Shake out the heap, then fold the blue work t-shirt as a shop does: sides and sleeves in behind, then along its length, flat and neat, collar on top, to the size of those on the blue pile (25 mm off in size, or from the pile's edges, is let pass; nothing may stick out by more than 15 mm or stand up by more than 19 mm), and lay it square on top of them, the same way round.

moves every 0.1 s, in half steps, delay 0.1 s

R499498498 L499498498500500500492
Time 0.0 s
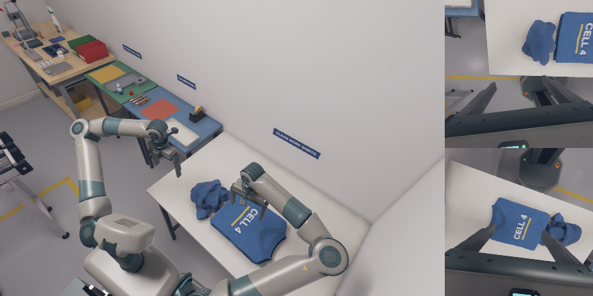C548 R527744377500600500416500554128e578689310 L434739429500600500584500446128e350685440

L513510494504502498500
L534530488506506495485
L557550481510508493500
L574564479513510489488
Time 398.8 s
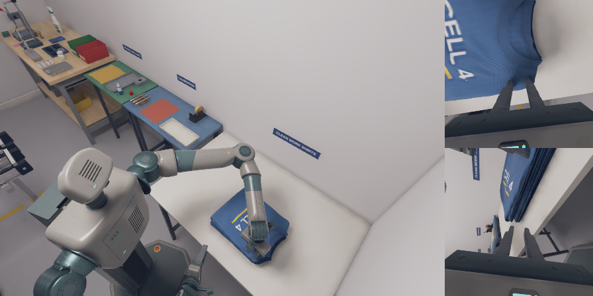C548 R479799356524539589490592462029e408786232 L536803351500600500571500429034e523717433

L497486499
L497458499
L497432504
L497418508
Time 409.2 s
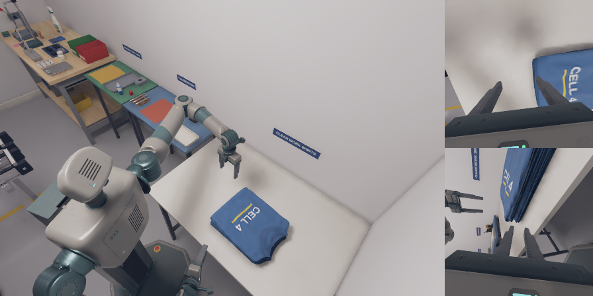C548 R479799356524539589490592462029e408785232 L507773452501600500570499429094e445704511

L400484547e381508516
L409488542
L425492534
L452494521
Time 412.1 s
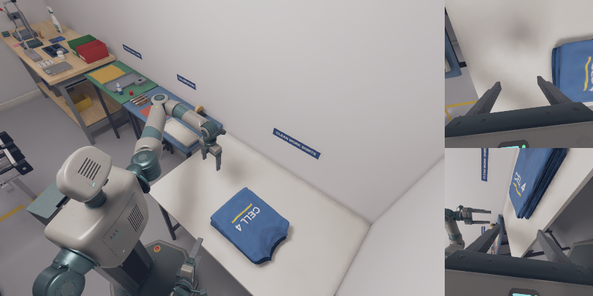C548 R474782350524540589490592462103e408779226 L485771463500600500571500429101e417705514

done
